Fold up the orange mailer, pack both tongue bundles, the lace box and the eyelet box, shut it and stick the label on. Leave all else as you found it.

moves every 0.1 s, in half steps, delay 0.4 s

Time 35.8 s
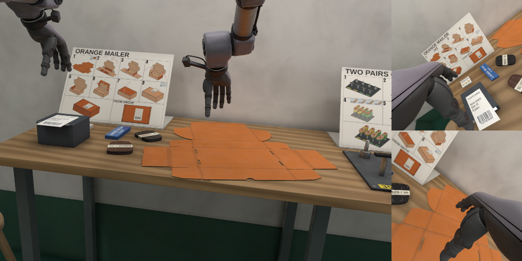C517 R516558505500600500516500599096t515488623i526605624m505606625r484606622l460602603e528454424 L401534499500600500484500401096t515512623i526395624m505394625r484394622l460398603e400478395

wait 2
L494498501504500504500
L486496502509500509500
L477492505512502516500
L469486506518502522500
L465478508523504527500
L465470508529506532500
L468458514534510536500
L473442521540512537500
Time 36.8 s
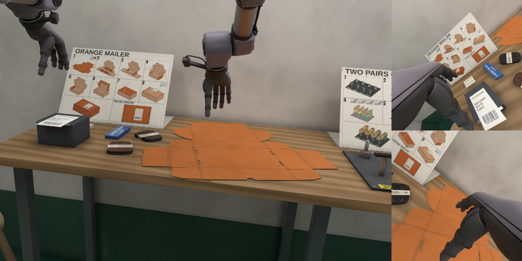C517 R516558505500600500516500599096t515488623i526605624m505606625r484606622l460602603e528454424 L397533500492599507483505402096t515512623i526395624m505394625r484394622l460398603e399478393

L487428527542514533500
L504418531547520532500
L530408534549528526500
L560406537549534514500
L588406542544542499500e492496517
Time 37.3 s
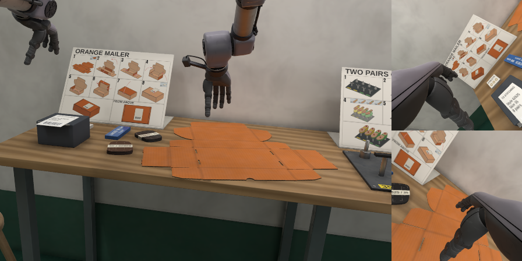C517 R516558505500600500516500599096t515488623i526605624m505606625r484606622l460602603e528454424 L388521505466586538471528409096t515512623i526395624m505394625r484394622l460398603e398479385

L612414537537552492500
L627442517521562490500
L631472495505568493500
L628504475486568496500
L610534458472562501500
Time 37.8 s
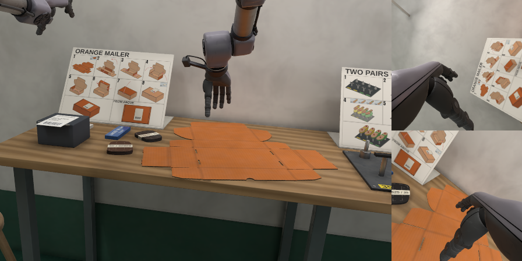C517 R516558505500600500516500599096t515488623i526605624m505606625r484606622l460602603e528454423 L403496516474557578443556440096t515512623i526395624m505394625r484394622l460398603e396478386

L589560446459556505500
L563574439448548510500
L540580434442540515500
L516578433441530519500
L499574437443520520500
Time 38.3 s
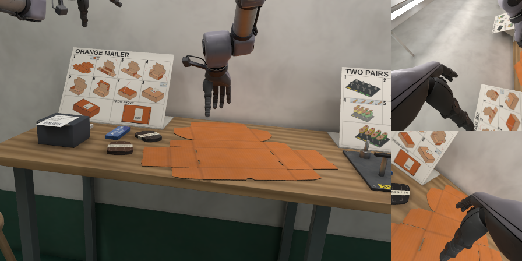C517 R516558505500600500516500599096t515488623i526605624m505606625r484606622l460602603e528454423 L436496510520563575421555474096t515512623i526395624m505394625r484394622l460398603e394477393

L486564444447512522500
L479554451453506521500
L478540461464502518500
L481528470472500517500
L486516480481500512500
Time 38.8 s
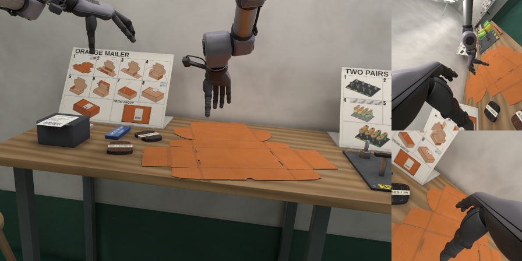C517 R516558505500600500516500599096t515488623i526605624m505606625r484606622l460602603e528454423 L443517491522593528407529477096t515512623i526395624m505394625r484394622l460398603e393475399

L493508489
hold
hold
L500500500
hold
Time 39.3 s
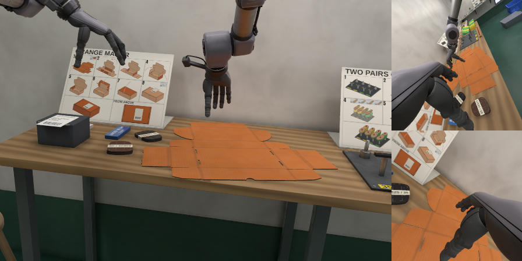C517 R516558505500600500516500599096t515488623i526605624m505606625r484606622l460602603e528454423 L437526482508600503404508474096t515512623i526395624m505394625r484394622l460398603e392474401

Lm500501500
Lm500512501r501507501l500501500
Lm500543488r503533498l504518506
Li500501500m500558464r505561474l510548499
Lm500544455r504554453l512561473
Lm500520466r502529450l508542454
Lm500505485r500507473l503516459
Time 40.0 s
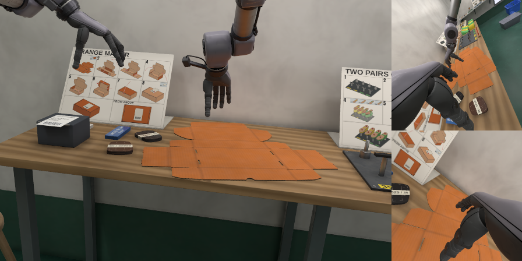C517 R516558505500600500516500599096t515488623i526605624m505606625r484606622l460602603e528454423 L437526482508600503404508474096t515512623i526395624m505402626r484398622l461399604e392474401

Lm500502493
Lm500500495r500500495l500500494
hold
hold
R502502498500500498500
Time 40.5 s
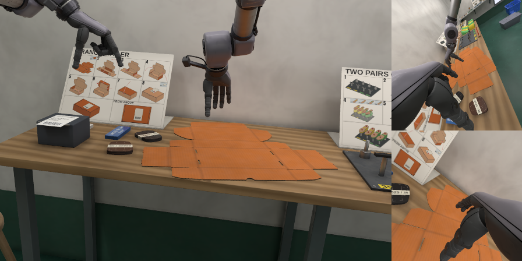C517 R516558505500600500516500599096t515488623i526605624m505606625r484606622l460602603e528454423 L437526482508600503404508474071t515512623i526396624m505457579r489460570l473463563e392474401

R504506496e500500502
R505508493500500496500
R509508493501500494500
R509510491501500494500e498504496
R513514489501500492500e498504498
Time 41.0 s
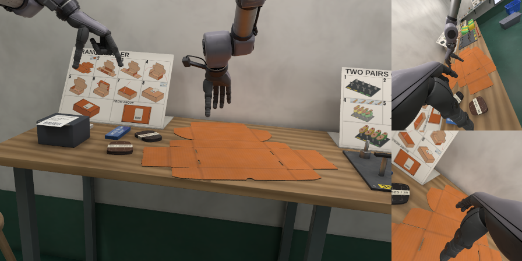C517 R517559505501600500516500599096t515488623i526605624m505606625r484606622l460602603e528455423 L437526482508600503404508474071t515512623i526396624m505456574r489460566l473463560e392474401

R518514488501500490500e499506494
R518516486501500490500e497510490
R520516486501500490500e497510490
R524516487501500488500e497512490
R528514487504500486500e496512485
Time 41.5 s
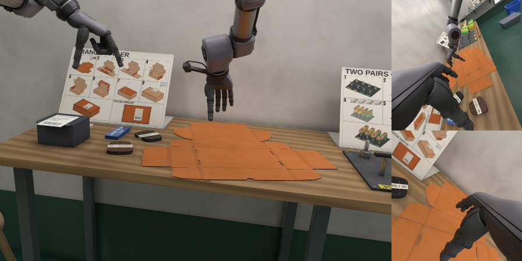C517 R520562503506600501516498599096t515488623i526605624m505606625r484606622l460602603e528456422 L437526482508600503404508474071t515512623i526396624m505456574r489460566l473463560e392474401

R530514485504500484500e496514485
R534512486506500485500e494514483
R538510488508500483500e494514483
R542508489508500481500
R541504493510500481500
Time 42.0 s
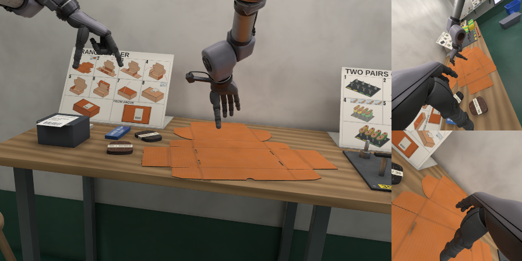C517 R526566499517599503515495599096t515488623i526605624m505606625r484606622l460602603e527459419 L437526482508600503404508474071t515512623i526396624m505456574r489460566l473463560e392474401

R543502493512500481500
R545496497512498481500
R542490499514498480500
R544484503516496480500
R540480505518494480500
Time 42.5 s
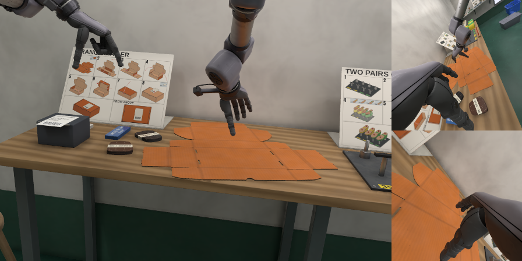C517 R537567496532594510513485598096t515488623i526605624m505606625r484606622l460602603e526463413 L437526482508600502404508474071t515512623i526396624m505456574r489460566l473463560e392474401

R539472509520494480500
R533466510520492480500
R529462511522490480500
R523456513522486482500
R512448516524484483500
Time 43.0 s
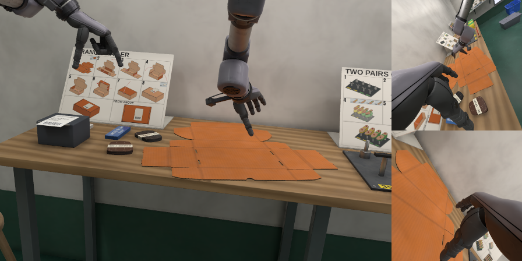C517 R549563497547585525506469595096t515488623i526605624m505606625r484606622l460602603e524467408 L437526482508600503404508474071t515512623i526396624m505456574r489460566l473463560e392474401

R509446513522482484500
R496442516522480486500
R490440515522478486500
R479442512521474488500
R475438511521472488500
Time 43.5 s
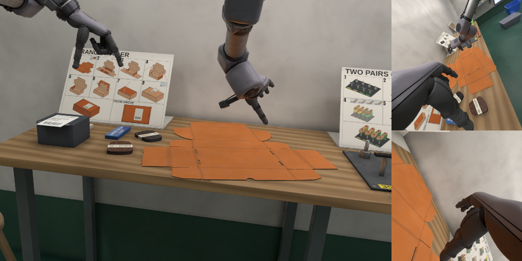C517 R555552501555570546489452587096t515488623i526605624m505606625r484606622l460602603e522471401 L437526482508600502404508474071t515512623i526396624m505456574r489460566l473463560e392474401

R481430510523472489500
R483426508525470491500
R473428503525466495500
R470426499524460499500
R473426493526450503500
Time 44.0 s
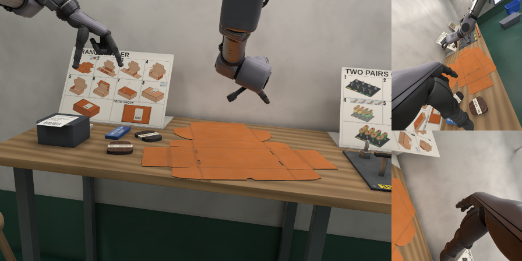C517 R551535506549553569465439571096t515488623i526605624m505606625r484606622l460602603e521474393 L437526482508600502404508474071t515512623i526396624m505456574r489460566l473463560e392474401

R466432484519442506500
R447446472509436507500
R428458457499432506500
R411466449492432501500
R396472442486436496500
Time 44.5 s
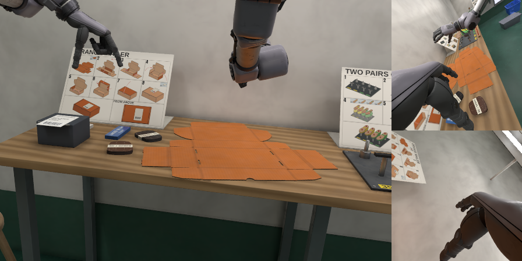C517 R543514507520534592443428539096t515488623i526605624m505606625r484606622l460602603e529476387 L437526482508600502404508474071t515512623i526396624m505456574r489460566l473463560e392474401

R395480437483444492500
R403492432479448488500
R418504428476452483500
R434514428470458480500
R446522427467464476500
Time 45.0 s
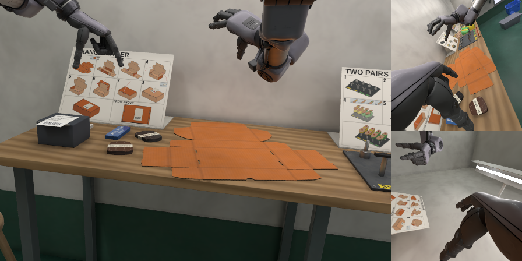C517 R518505495468540586431428508096t515488623i526605624m505606625r484606622l460602603e534478381 L437526482508600502404508474071t515512623i526396624m505456574r489460566l473463560e392474401

R460526431467472474500
R471530434465478474500
R483532438465484474500
R492530445467488472500
R500528448469492470500
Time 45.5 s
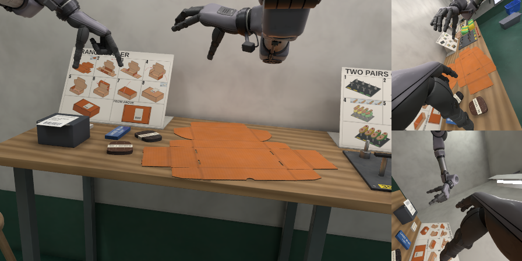C517 R499509475451567556418443497096t515488623i526605624m505606625r484606622l460602603e533479375 L437526482508600502404508474071t515512623i526396624m505456574r489460566l473463560e392474401

R508526453471496472500
R511526457473500473500
R515524461475504473500
R516518470478506477500
R517514472480506480500
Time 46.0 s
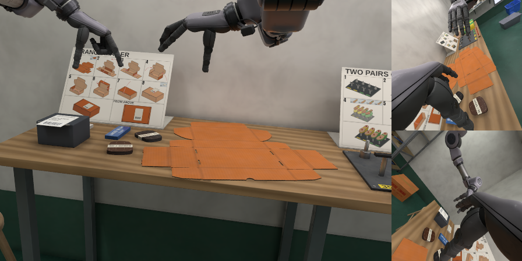C517 R496518459467590528406465502096t515488623i526605624m505606625r484606622l460602603e532480370 L437526482508600502404508474071t515512623i526396624m505456574r489460566l473463560e392474401

R517512476484506480500
R514510480486506482500
R512508483487506486500
R511504489491506489500
R509504491495504491500
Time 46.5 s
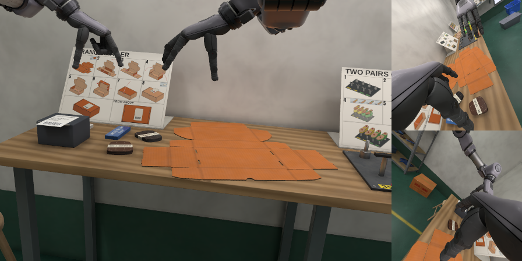C517 R501524449488599509401487511096t515488623i526605624m505606625r484606622l460602603e531480367 L437526482508600503404508474071t515512623i526396624m505456574r489460566l473463560e392474401

R505502495496502496500
R502500498
hold
hold
hold
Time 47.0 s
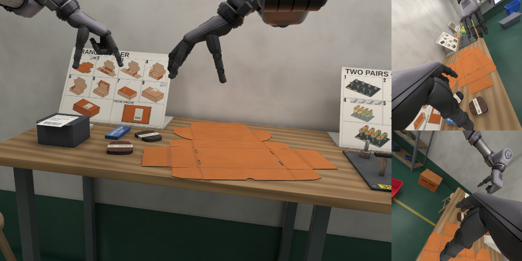C517 R504525445499600500401499517096t515488623i526605624m505606625r484606622l460602603e531480366 L437526482508600503404508474071t515512623i526396624m505456574r489460566l473463560e392474401

Rm500498500
Rm500481499r501489501l501498501
Rm500456485r504458494l505476507
Ri500499500m500445462r505437467l511447495
R500500500500500498500m500459456r503449447l512440467
Rm500482469r501478457l507462454
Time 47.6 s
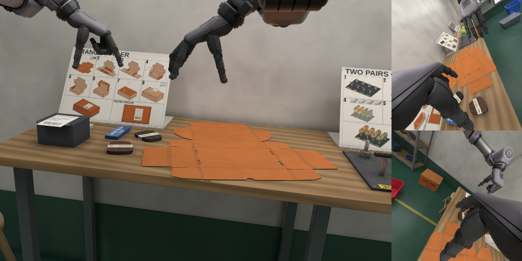C517 R504525445499600500401499517096t515488623i526605624m505601625r484604622l460601603e531480366 L437526482508600503404508474071t515512623i526396624m505456574r489460566l473463560e392474401

Rr500496479l502490466
Rm500499494r500499493l499501485
Rm500500495r500500495l500501494
Rl500500496 B502497501
B506491503
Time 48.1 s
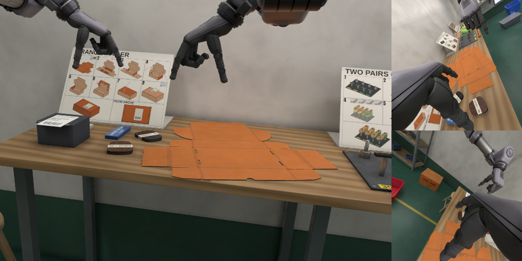C517 R505525445500600500401500517071t515488623i526604624m505544579r489540571l473537566e531480366 L437526482508600503404508474071t515512623i526396624m505456574r489460566l473463560e392474401

R502500500 B513482507
B519472511
B525463514
B530457516
B534452518
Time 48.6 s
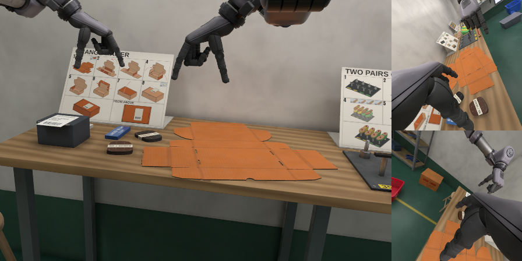C517 R507526447500600500401500516071t515488623i526604624m505544574r489540566l473538560e535480368 L440526483508600503404508473071t515512623i526396624m505456574r489460566l473463560e395474402

B537448520
B538446521
B538445521
B539445521
B537448519
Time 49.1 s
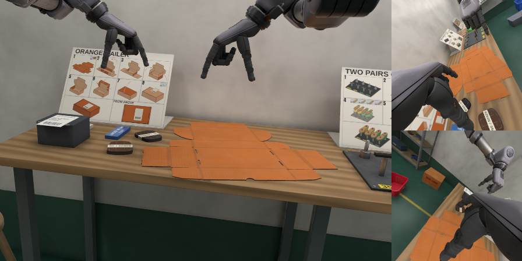C517 R528525462500600500400500510071t515488623i526604624m505544574r489540566l473538560e559480385 L458526494508600503406508467071t515512623i526396624m505456574r489460566l473463560e418474411

B534452518
B529457516
B524465513
B519473510
B512483507
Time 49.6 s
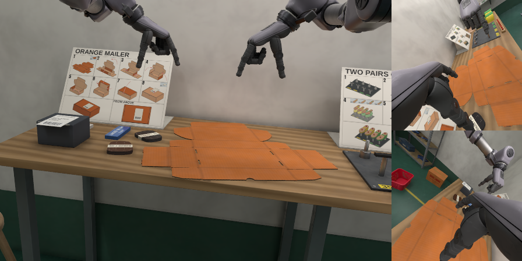C517 R551525482500600500400500502071t515488623i526604624m505544574r489540566l473538560e588480408 L479526509507600504409508460071t515512623i526396624m505456574r489460566l473463560e445474423

B506491504
hold
hold
hold
hold
